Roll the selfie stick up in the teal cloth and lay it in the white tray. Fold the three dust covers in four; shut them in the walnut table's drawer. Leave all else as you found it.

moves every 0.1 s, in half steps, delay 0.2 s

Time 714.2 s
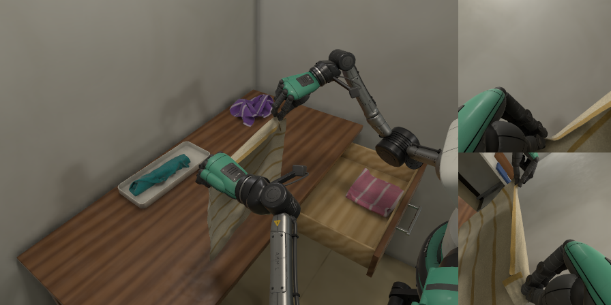C537 R534637470448585509427462443000t513545624i523546624m506553626r490543556l478542551e626671471 L488635401453576544556565448000t515457625i523449626m505453624r490457556l478458551e523637283

R518538485500510509500 L488536509497500496500
R503538495501508507500 L475536516496500495500
R487540507 L468534521
R475540516 L465534522498500499500
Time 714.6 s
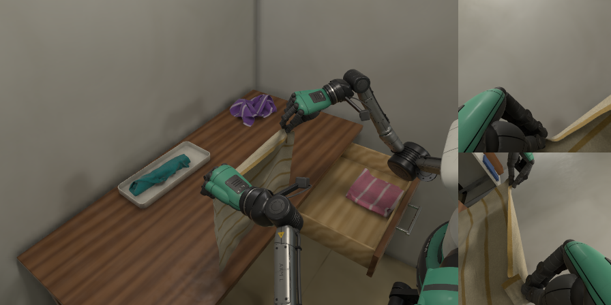C537 R539645467442580514426455450000t513545624i523546624m506553626r490543556l478542551e635681467 L487642402455578543557563446000t515457625i523449626m505453624r490457556l478458551e523639284

R469536519 L464532523
R467536523 L464532523
R467534523 L464530523e491506520
R464532523 L464530523500500500500
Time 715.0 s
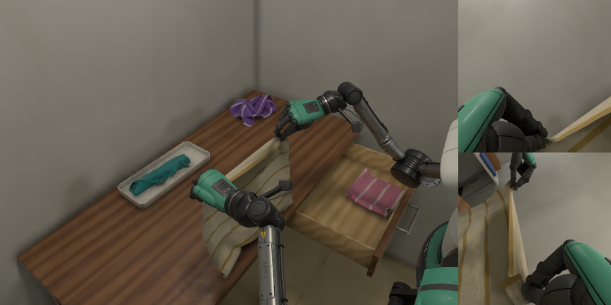C537 R534652469441580515426455450000t513545624i523546624m506553626r490543556l478542551e635683465 L481649406456579542557561445000t515457625i523449626m505453624r490457556l478458551e521642288

R464532523 L465530522
R464532523 L465532522
R466532524 L464532523498500499500
R466534524 L464530523
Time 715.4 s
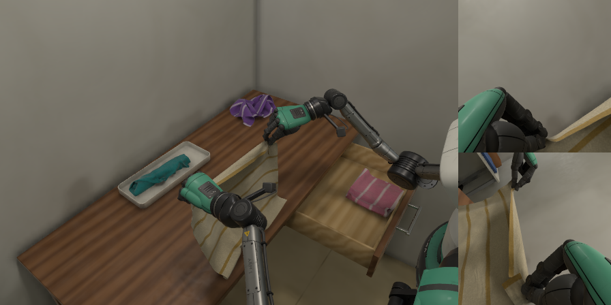C537 R525661475442580514426455450000t513545624i523546624m506553626r490543556l478542551e631684464 L472657412456579542557561445000t515457625i523449626m505453624r490457556l478458551e519644294

R466534524 L464532523
R465532522 L465534522
R465534522 L465532522
R467534523 L468534521
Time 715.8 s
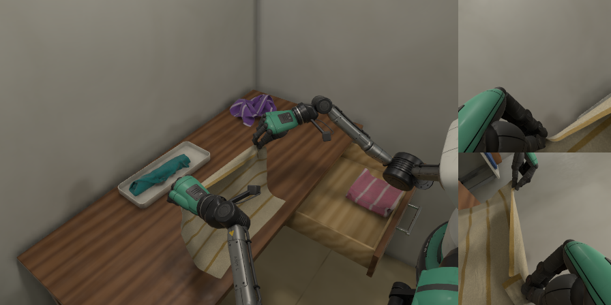C537 R517668481441580514426455450000t513545624i523546624m506553626r490543556l478542551e627684463 L464665417457580542557560444000t515457625i523449626m505453624r490457556l478458551e517647301

R467534523 L468534521
R468536521 L466534520e497508530
R468536521 L468536521
R468536521 L468534521
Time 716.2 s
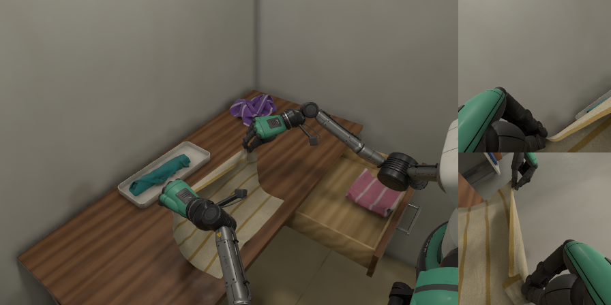C537 R510675485442580514426455450000t513545624i523546624m506553626r490543556l478542551e623683461 L458671421457580542557560444000t515457625i523449626m505453624r490457556l478458551e517650306

R468536521 L468536521
R468536524 L467534523
R468536524 L468534521
R470534520 L469534519500498500500
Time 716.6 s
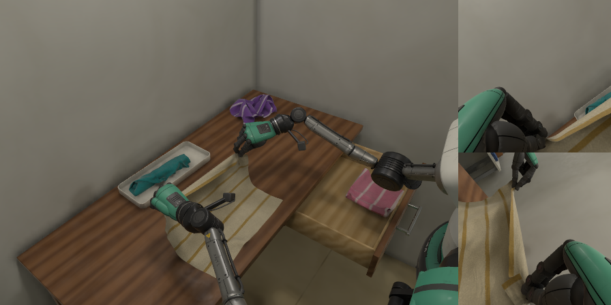C537 R503683490441580514426455450000t513545624i523546624m506553626r490543556l478542551e617681460 L450679426457580542557560444000t515457625i523449626m505453624r490457556l478458551e517652313

R474530518 L472528517
R479522513 L479520513
R488514509 L486512508
R494506503 L494506503
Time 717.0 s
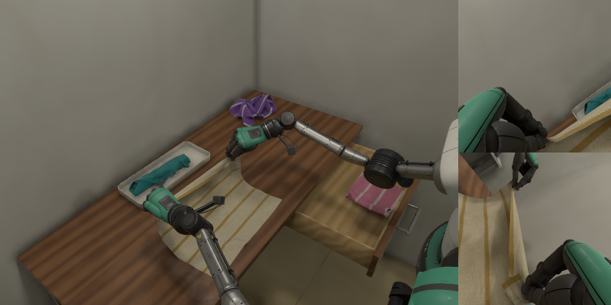C537 R496692495442580514426455450000t513545624i523546624m506553626r490543556l478542551e609675458 L443687431457580541558560445000t515457625i523449626m505453624r490457556l478458551e517656323

hold
hold
hold
R502500501
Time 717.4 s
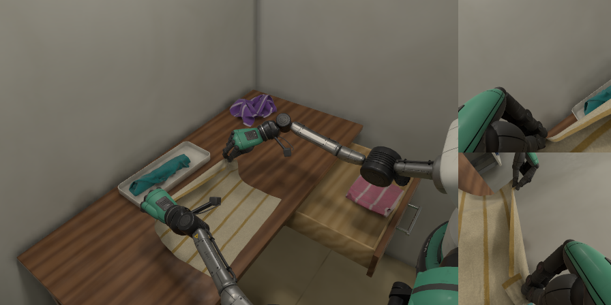C537 R494693496441580515426455451000t513545624i523546624m506553626r490543556l478542551e608674458 L442689432456580541558560445000t515457625i523449626m505453624r490457556l478458551e518656325

hold
L501498498
R506500497 L508500493
R514502492 L519500487
R520504488 L530500480502500501500
R525506484 L537500475e500508454
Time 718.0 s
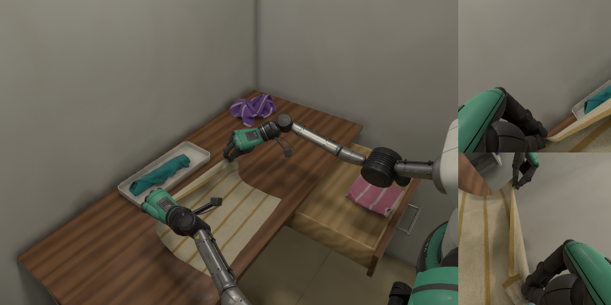C537 R496694495441580515426455451000t513545624i523546624m506553626r490543556l478542551e609676458 L444689431456580541558560445000t515457625i523449626m505453624r490457556l478458551e518657322

R530508483 L542502473e501506453
R533510482 L543504472e506508453
R531512481 L543508472502500501500e508512454
R530516483 L543512472
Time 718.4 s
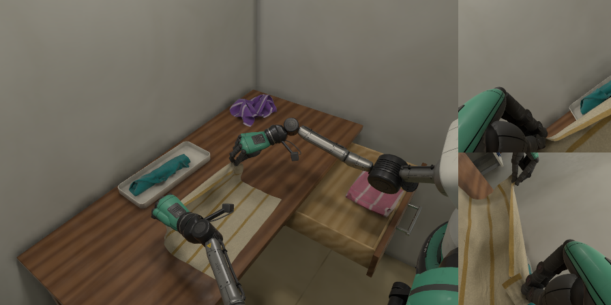C537 R501695492441580515426455451000t513545624i523546624m506553626r490543556l478542551e614681458 L451689426456579542557561445000t515457625i523449626m505453624r490457556l478458551e518659315

R529522482 L541522472
R528522483 L537526475
R528526483 L536532477
R528524483 L535532478
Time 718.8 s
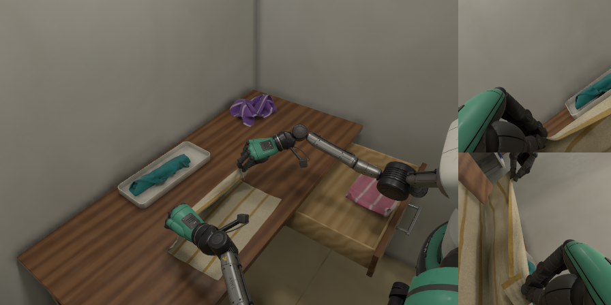C537 R507699488441580515426455450000t513545624i523546624m506553626r490543556l478542551e622688456 L460693420455579543557562446000t515457625i523449626m505453624r490457556l478458551e520662305

R526524482 L536532477
R525524484 L536534477
R522522485499498497500 L532534479
R520522488500498496500 L530532483
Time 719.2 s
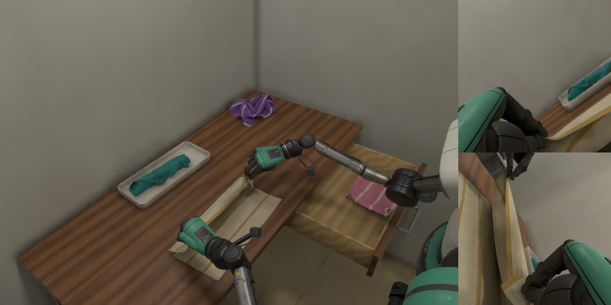C537 R514705484441580515426455450000t513545624i523546624m506553626r490543556l478542551e631694454 L469701414455579543557562446000t515457625i523449626m505453624r490457556l478458551e523667298

R518522489501498494500 L525530484
R514520492502498492500 L520530486e508504486
R511520492502498492500 L519528487
R511520492502498492500 L518528489
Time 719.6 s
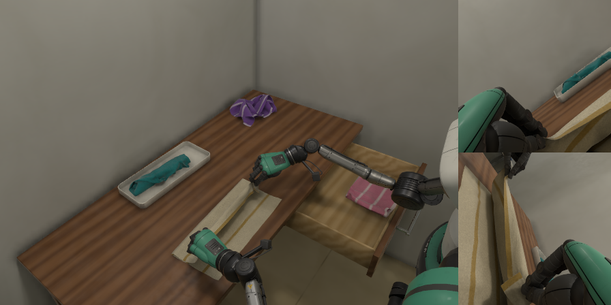C537 R518710481445582515425458449000t513545624i523546624m506553626r490543556l478542551e634695453 L475708410455579543557562446000t515457625i523449626m505453624r490457556l478458551e526669294

R511518492501498494500 L515528490
R508514493501498494500 L513524489
R507512495501498494500 L512522491
R506510497500498496500 L511518492
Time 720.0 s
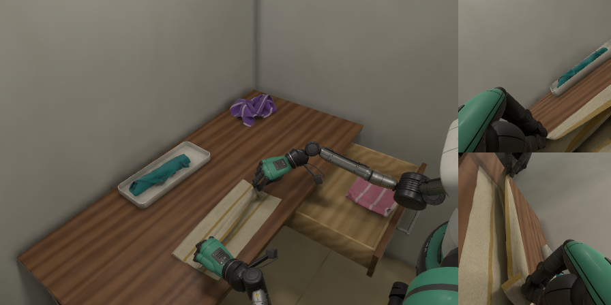C537 R520714480448584515424462448000t513545624i523546624m506553626r490543556l478542551e635696453 L478713409456579543557562446000t515457625i523449626m505453624r490457556l478458551e527671293

L507510495
L504506497
R500500500
hold
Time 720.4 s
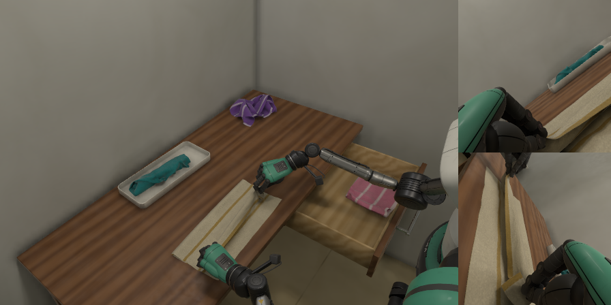C537 R521716479450586514423464447000t513545624i523546624m506553626r490543556l478542551e636696453 L480716407456579543557562446000t515457625i523449626m505453624r490457556l478458551e529673291

hold
R503502499 L501502498
R505504498 L504504497
R506508497 L506508494
R509510496 L508512493
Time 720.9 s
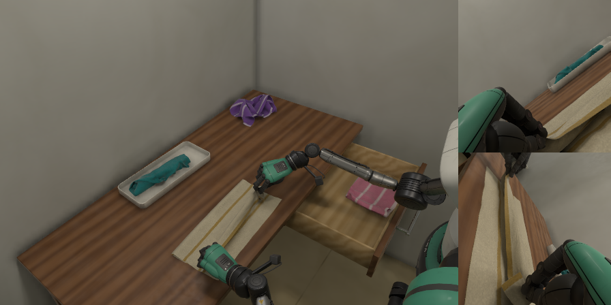C537 R521716479450586514423464447000t513545624i523546624m506553626r490543556l478542551e636696453 L480717407456579543557562446000t515457625i523449626m505453624r490457556l478458551e529673291

R510512494 L510514494
R512512495 L510514494
R512514495 L508514493
R509512496 L508514493
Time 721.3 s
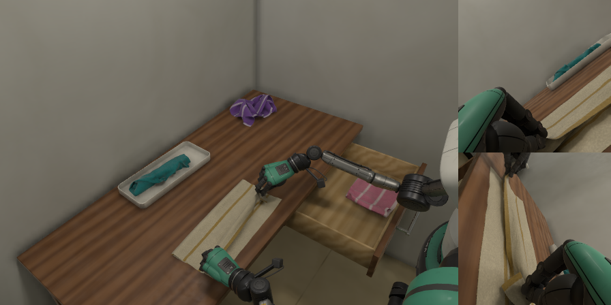C537 R522718478450586514423464447000t513545624i523546624m506553626r490543556l478542551e638697452 L482719406456579543557562446000t515457625i523449626m505453624r490457556l478458551e530674291

R507510495 L508512493
R506508497 L506508494
L502504497
R503502499 L501502498
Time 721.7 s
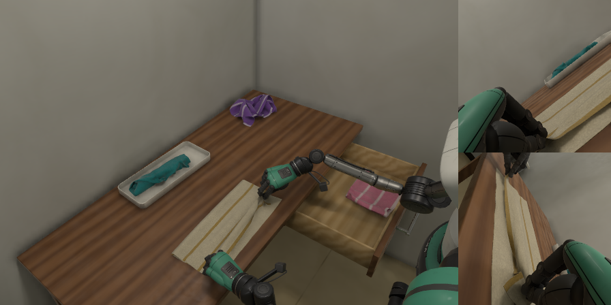C537 R525721477450586514423464447000t513545624i523546624m506553626r490543556l478542551e641698451 L484722405456579543557562446000t515457625i523449626m505453624r490457556l478458551e531676289

hold
L500500500
hold
hold
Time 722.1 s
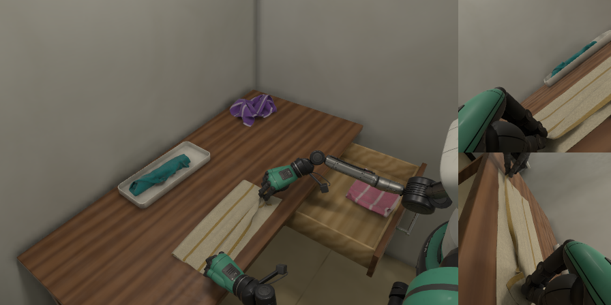C537 R525722477450586514423464447000t513545624i523546624m506553626r490543556l478542551e641698451 L484723404456579543557562446000t515457625i523449626m505453624r490457556l478458551e532676289

R503500502 L501498498
R505500503 L505498496
R507500504 L506498494
R510502503 L506498494
R510502503 L506500494
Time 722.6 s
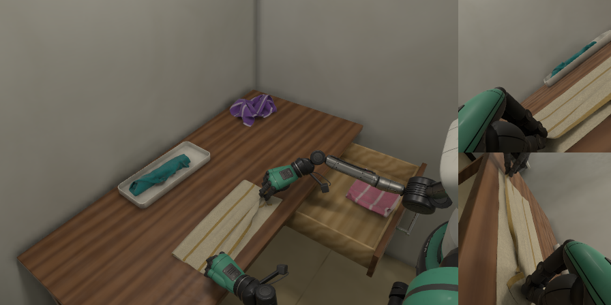C537 R526722477450586514423464447000t513545624i523546624m506553627r490543556l478542551e641698451 L485723404456579543557562446000t515457625i523448626m505453624r490457556l478458551e532676289

R507502504 L506500494
hold
R503500504
R503500504 L499500497
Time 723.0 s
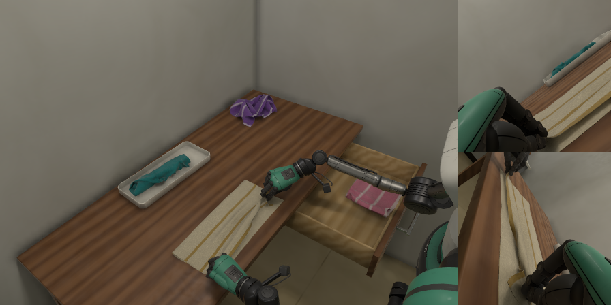C537 R527722477450586514423464447000t513545624i523546624m506553627r490543556l478542551e643698451 L486723403456579543557562446000t515457625i523448626m505453624r490457556l478458551e532675288

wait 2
R503498504t505526487i497490495 L500496496t503471486
R503496504t504516492i499497498m499491494r500499502l500499501 L502494497t502480491i498510496m500504496r500501502l500501501
R501496503t502497498i502510501m500504497r500499504l501499503 Lt501500498i500497499m501491500r500501504l501501502
R501496503t502483501i502519502m501513499r500498508l501498507 L499496497t500513499i501487500m501482501r500502508l501502507
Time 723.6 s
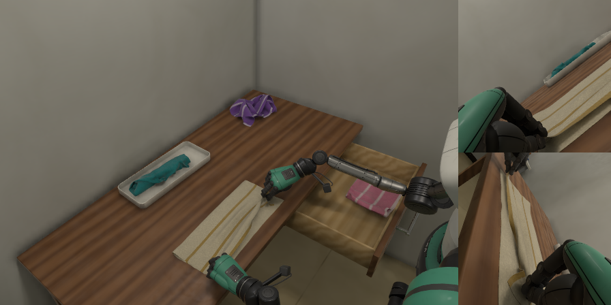C537 R527722477450586514423464446000t513545624i523547624m506554626r490542556l478541551e643698451 L486722403456579543557562446000t515457625i523448626m506453624r490457556l478458551e532675287

Rt502480502i501516501m501514500r500499505l500499505 Lt499516500i500487500m500482501
Ri499512500l500499503 Lt499515501i500488499m500487501
Rr500500502l500500502 Lt500506500i500495499m500496500r500500502l500501502
Lt500501500i500499499r500500502
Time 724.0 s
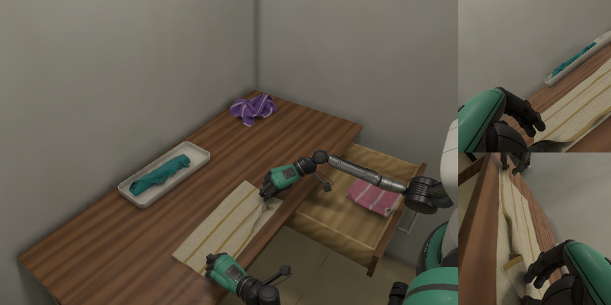C537 R527722478450586514423464447020t515530624i524563626m506566625r490541563l478539557e643698451 L486722402456579543557562446018t515469624i524437626m506436625r490459564l479460558e532675287

Ri500501500r500500502 Li500501500m500502500l500500501
Rr500500502l501500501
hold
Rl500500501
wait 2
R500496500 L506500494
R502492501 L510498490
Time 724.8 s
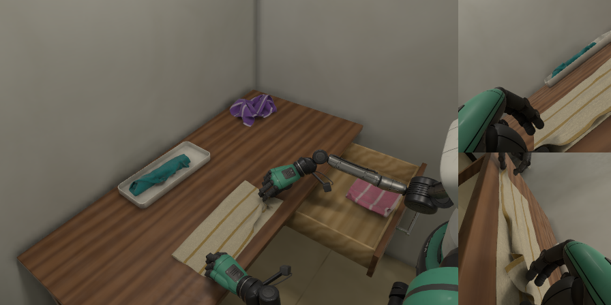C537 R527722478450586514423464447026t515526624i523567625m506567625r490540566l478539559e643698451 L486722403456579543557562446022t515472624i524435625m506435625r490459566l479461559e532675287

R504486500 L516496484
R504484500 L521496482e503486483
R504480500 L524494481498502499500
R504478500 L522490481498504499500
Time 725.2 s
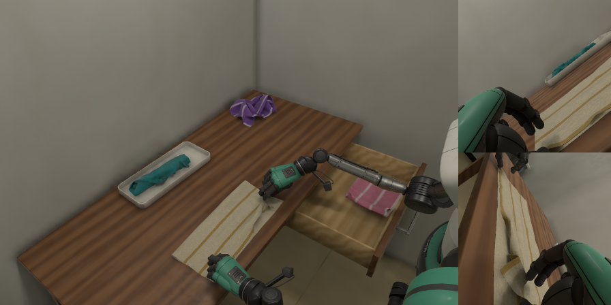C537 R528720478450586514423464447026t515526624i523567625m506567625r490540566l478539559e643698452 L488721400456579543557562446022t515472624i524435625m506435625r490459566l479461559e533674285

R507478499501500498500 L520484484495510497500
R505478498 L517472491492516493500
R505478496499498497500 L514462496489520491500
R507480492 L512458500487524490500
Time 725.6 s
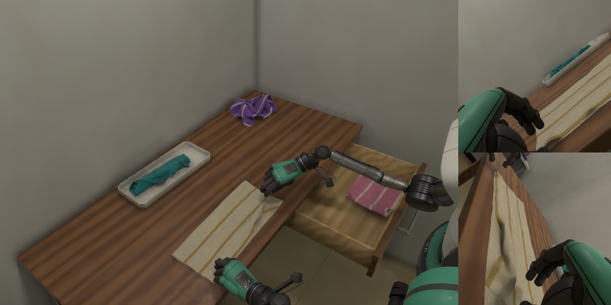C537 R529716478451586515423465447026t515526624i523567625m506567625r490540566l478539559e644697453 L493719396458580543556560443022t515472624i524435625m506435625r490459566l479461559e533670280

R508482486498494495500 L510458503485526489500
R509486480499492490500e494498506 L509462508487528490500
R510488474498490487500 L508472518486528492500
R511490467496488486500 L506484526487528495500
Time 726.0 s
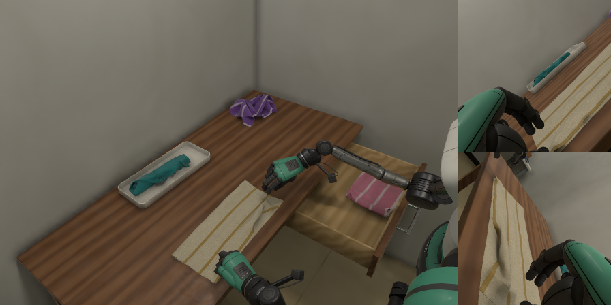C537 R530712476453587513423467445026t515526624i523567625m506567625r490540566l478539559e645696454 L496711396471587541548550428022t515472624i524435625m506435625r490459566l479461559e531660277

R510488466497486485500 L506490533487530495500
R510492462497486485500 L507494536487530495500
R510492462497486485500 L507494536486530497500
R510492462497486485500 L507494536486530497500e469446551
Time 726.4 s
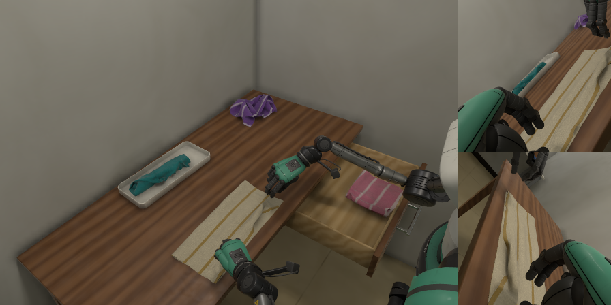C537 R533710469461592508425473439026t515526624i523567625m506567625r490540566l478539559e643695456 L498707401483591537533540415022t515472624i524435625m506435625r490459566l479461559e526652281

R508492461497486485500 L505494535488528498500e472444558
R506494457497486485500 L503492536488528498500e478458556
R502496455499488486500 L505492535486530497500e483482555
R499500449499490486500 L507494536486530497500e487504552
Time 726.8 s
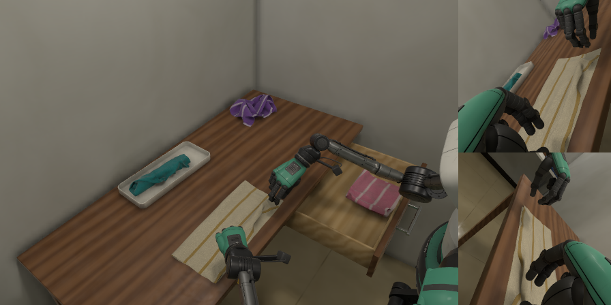C537 R535708460471596502430481432026t515526624i523567625m506567625r490540566l478539559e640693458 L500706409492595530514531406022t515472624i524435625m506435625r490459566l479461559e519642293

R494500446501490487500 L508494539488530498500e488512553
R492502445501490487500 L509500542487530499500
R492502445501490487500 L509502549488530500500
R492504445501492487500 L509506553487530502500
